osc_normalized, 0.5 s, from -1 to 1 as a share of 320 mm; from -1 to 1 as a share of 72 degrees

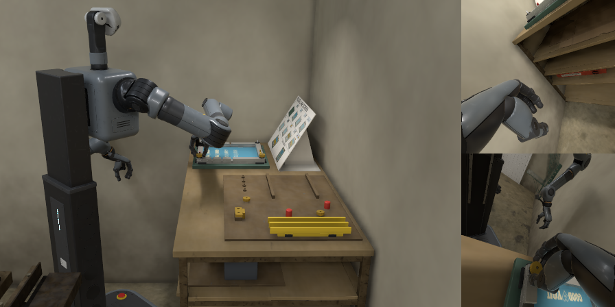R 479 -84 944, 0 -1 -100, -42 91 -1, 22, tips 16 29 123, 26 69 125, 6 67 125, -13 40 66. L 290 261 787, 0 0 -100, -100 0 0, 30, tips 17 -24 124, 26 -70 125, 6 -70 125, -13 -41 66. Base. Camera -865 -1546 1597, 69 65 -31, 69 -72 1

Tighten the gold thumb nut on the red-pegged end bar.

[-0.005, 0.002, -0.001, 0.005, 0.001, -0.727, 0.97, 0.009, 0.085, -0.032, -0.003, -0.046, -0.013, 0.000, -0.046, -0.018, 0.000, 0.000, -0.014, 0.000, 0.000, 0.000, 0.000, 0.000, 0.000, 0.38, 0.000, 0.000, 0.000, 0.000, 0.000, 0.000, 0.000, 0.000, 0.000, 0.000, 0.000, 0.000, 0.000, 0.000, 0.000]
